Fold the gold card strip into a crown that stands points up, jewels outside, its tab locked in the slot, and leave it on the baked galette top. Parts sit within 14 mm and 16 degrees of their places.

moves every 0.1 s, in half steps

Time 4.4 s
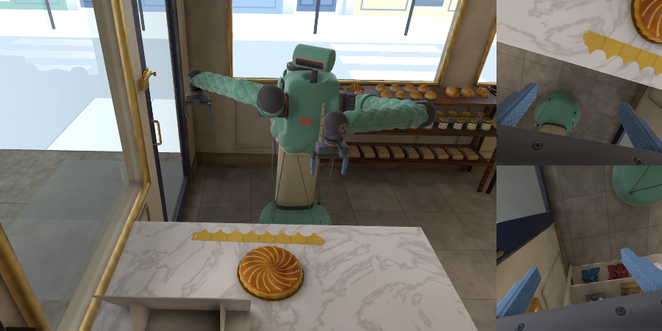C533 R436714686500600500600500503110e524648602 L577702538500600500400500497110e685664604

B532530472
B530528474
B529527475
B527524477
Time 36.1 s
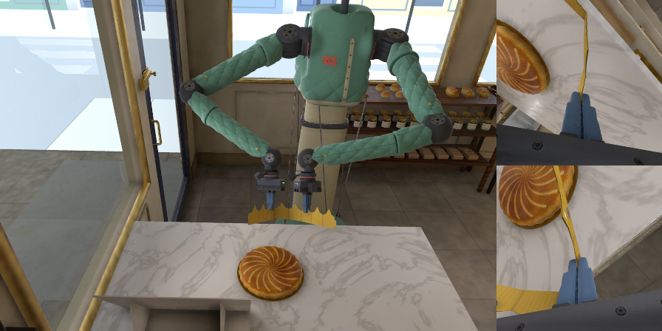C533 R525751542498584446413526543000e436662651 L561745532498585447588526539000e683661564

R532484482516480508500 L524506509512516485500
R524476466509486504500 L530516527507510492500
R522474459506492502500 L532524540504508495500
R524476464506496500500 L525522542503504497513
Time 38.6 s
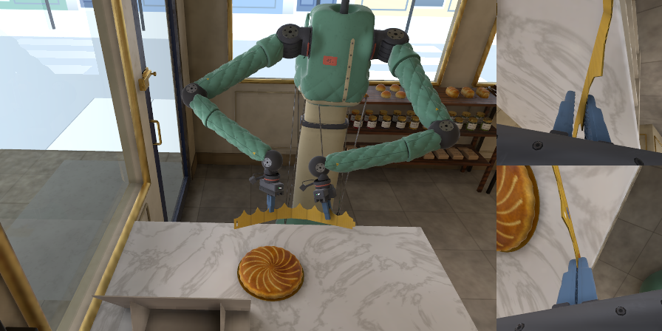C533 R525752541500594465446529579000e439664646 L584751530521586454556528578013e694669568

hold
hold
R501496503500502500513
hold
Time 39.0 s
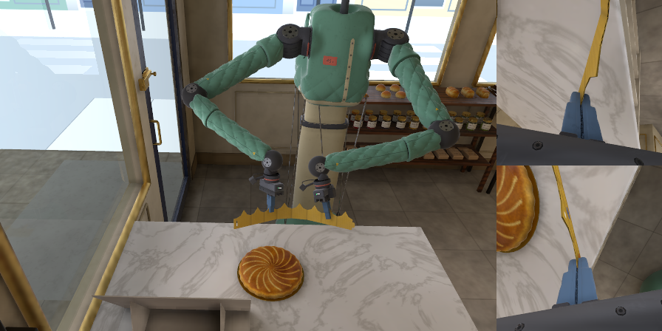C533 R524752541500594465447529580001e439664646 L584751530521586454556528578001e694669568

hold
hold
R488496491495502507500
R462496475489506517500
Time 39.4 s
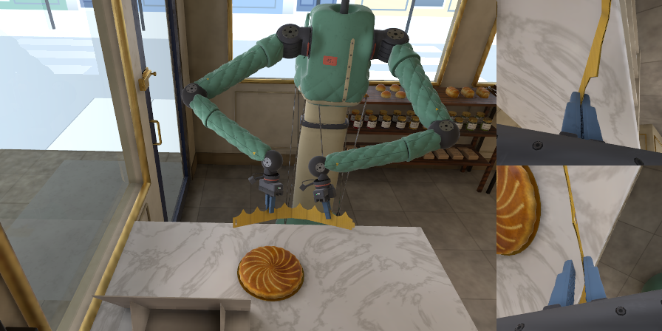C533 R522752540496593463447529580013e439664646 L584751530521586454556528578001e694669568

R442494463484508526500e509500482
R435494458480510529500e509500482
R446492467484508524500
R476494484
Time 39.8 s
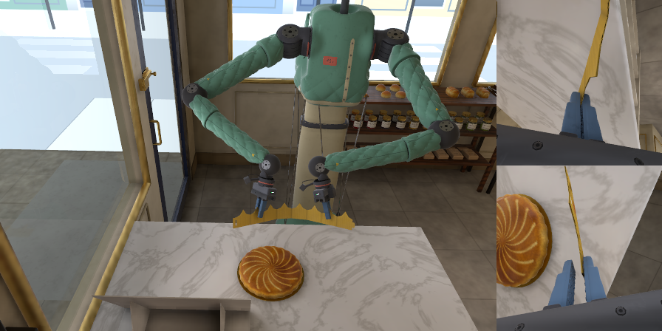C533 R511751532479586454447529579013e439663644 L584751530521586454556528578001e694669568

R496496499
hold
R503496503499500502487
hold
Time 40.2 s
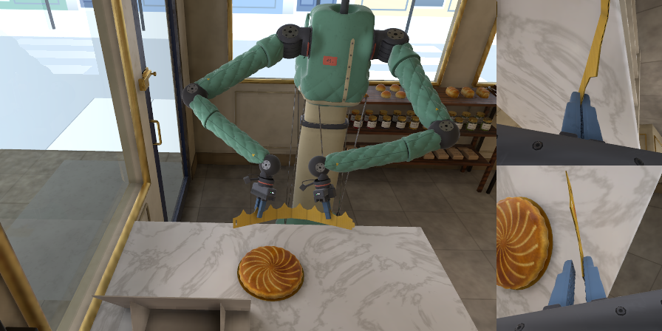C533 R511751532478586454446529579008e439664644 L584751530521586454556528578001e694669568

hold
hold
R503498499501492503500 L500496500501506498500
R506496496504480506500 L497496497503520493500
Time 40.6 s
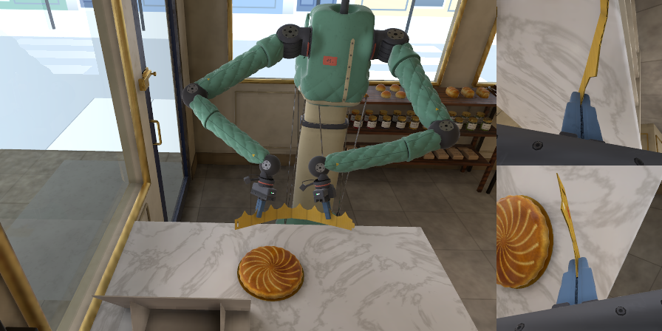C533 R511751531479586453443528577001e439663644 L584751530521586453559527576001e694669568

R509496493506470511500 L494496493506532490500
R512496492508464512500 L493498491507536488500
R512496492508464512500 L493498491508536490500
R511496494508464512500 L492498493508536490500e487474489
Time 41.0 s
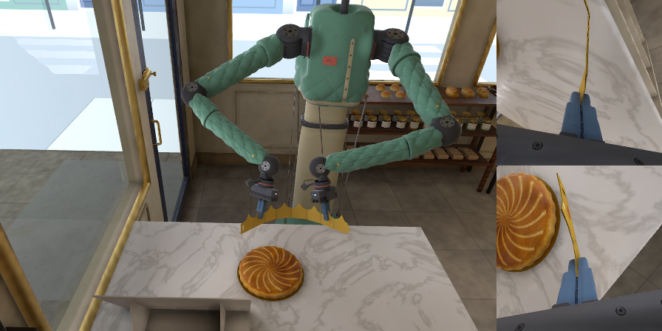C533 R513751530483587453424519562001e440661642 L582751528516587454578518560001e693664566

R513496494508464512500 L492498493506538490500
R513498494509462510500 L490498494506538490500
R515500495509464510500 L491500495508538490500
R515498495507464509500 L489500496507538492500
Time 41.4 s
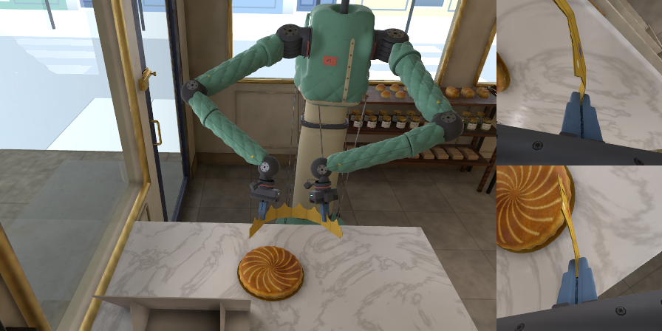C533 R515752528489588455410510541001e440658640 L580752526510589455592509538001e692658564

R515500495507464509500 L490502498507536492500
R514500497508462507500 L490500498507536492500
R514500497510462508500 L488500498507538492500
R513500499508462507500 L488502498507538494500
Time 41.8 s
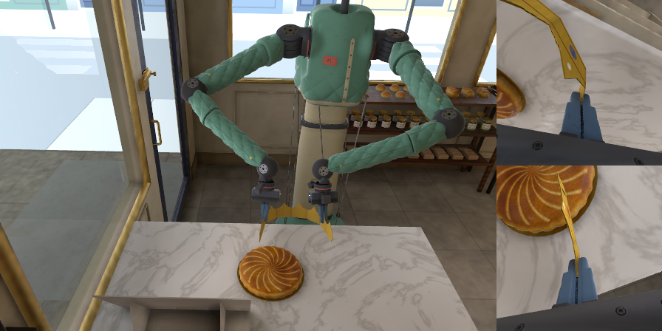C533 R518752527496590457401503516001e440655637 L577753525504591458599502513001e691655563

R515502499508464507500 L489502500507538494500
R517500500508464507500e514484469 L489502500506538496500e486484492
R517500500509462505500 L489502500506538496500
R515502499509462505500 L489502502506536496500
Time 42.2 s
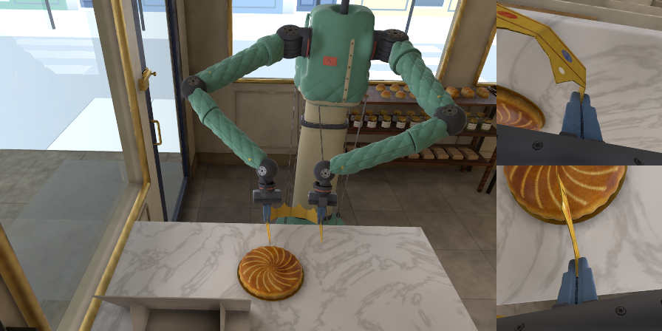C533 R520753526503592462400499490001e441651634 L574754525496593463599498486001e691651561

R509502505509478504500 L493502506505522498513
R501500509506506500500 L503500508504494501500
R492502514505530498500 L513500511499472504500
R490502515503536497500 L516498515494464504500
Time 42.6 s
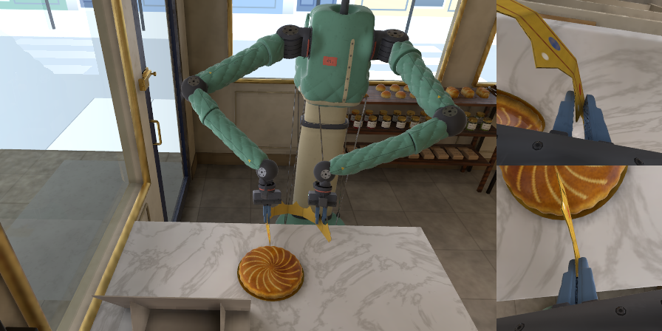C533 R520754528501594465400500496001e441650633 L575755526498593464600499492014e691651561

R488500515503536497500 L518498509490464505500
R488500515503534497500 L519496495486466503500
R490500515505534498500 L524496483485466501500
R490500515504534500500 L526494476485466499500
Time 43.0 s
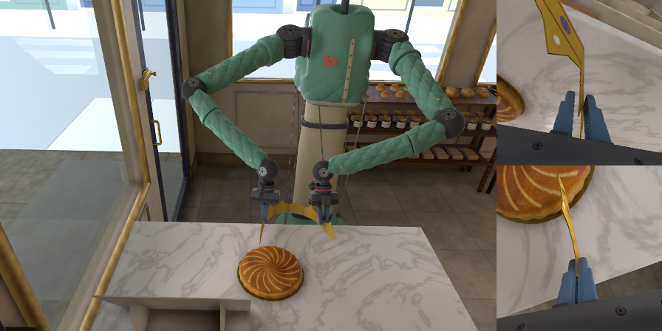C533 R517755530495595469402501520001e441653634 L578754525506590456599501516014e691655563

R490500515503536499500 L531496475485464499500
R492500516503536499500 L535496475486464497500e482512502
R491500518503534499500 L539496481486464497500e487508501
R491500518503534499500 L545494483487466495500
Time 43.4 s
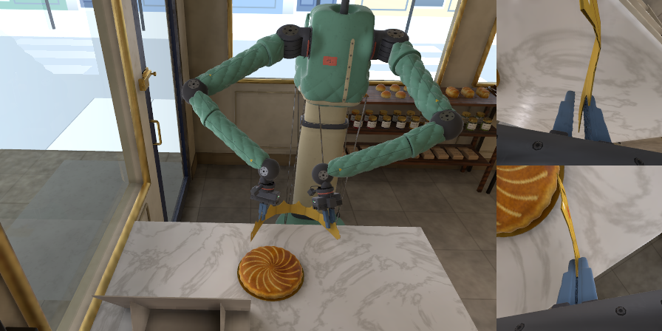C533 R515756533488595472410502544001e442654635 L586754520519585451591502540014e690656563

R492500516503528499500 L538496489489472496500
L521496495
hold
hold
hold
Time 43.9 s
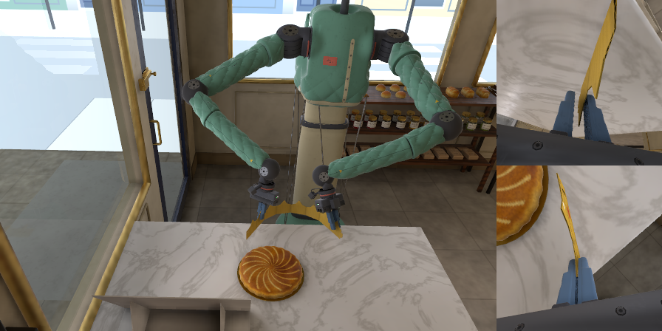C533 R514756535486596475415502552001e442655635 L589754518525583450588502548014e690657563

L502496501500500500486
hold
hold
hold
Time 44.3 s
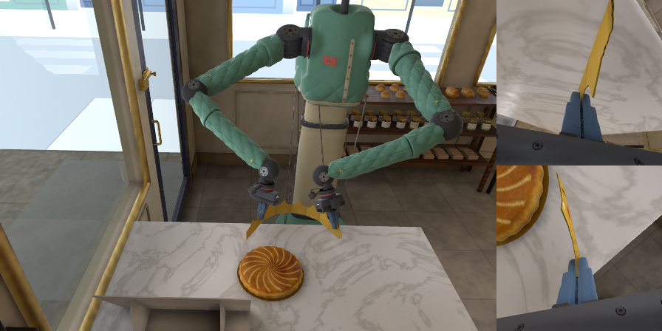C533 R514756534486596474415502552001e442655635 L589754518526583450587502548001e690657563

R503496503500500500513
hold
hold
hold
hold
